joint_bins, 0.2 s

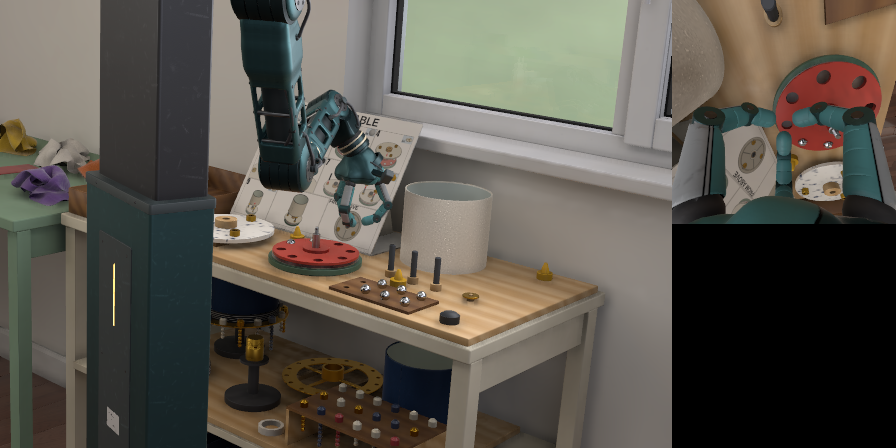R joints -40 19 92 -37 -94 -119, 450 222 874, 0 0 -100, -87 50 0, 22, tips 0 -19 137, 17 10 137, -17 10 137. Torso joints 719. Base. Camera -869 -1530 1449, 57 78 -25, 82 -57 6

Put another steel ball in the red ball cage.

149 113 152 140 137 101 39 128 128 128 128 128 128 128 128 128 128 128 128 128
